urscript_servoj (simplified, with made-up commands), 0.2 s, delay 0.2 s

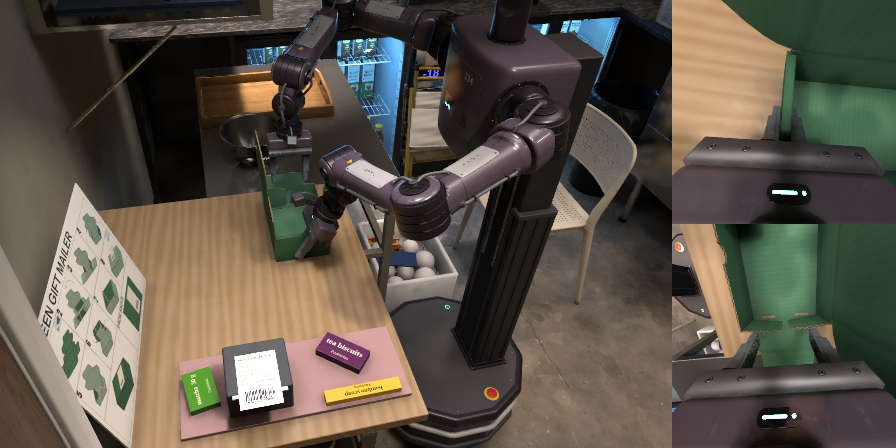R joints 98 39 -108 98 -71 6 58, 500 -158 97, 3 9 -100, 100 0 3, 72. L joints 78 25 -103 100 -64 -42 160, 512 51 23, 50 0 -87, 0 -100 0, 9. Torso joints 775. Base. Camera 679 1021 955, -19 -73 -65, -97 23 3
right: servoj([1.7171, 0.6880, -1.8871, 1.7065, -1.2390, 0.0983, 1.0146])
right: rq_move(89)
left: servoj([1.3699, 0.4327, -1.7929, 1.7451, -1.1172, -0.7325, 2.7886])
left: rq_move(233)
set_torso([0.775])
set_base([0.000, 0.000, 0.0000])

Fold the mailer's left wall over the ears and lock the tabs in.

right: servoj([1.7721, 0.8608, -1.9754, 1.8920, -1.1686, -0.1454, 0.9981])
right: rq_move(157)
left: servoj([1.3549, 0.4321, -1.8179, 1.7373, -1.0622, -0.7612, 2.7620])
left: rq_move(237)
set_torso([0.774])
set_base([0.000, 0.000, 0.0002])
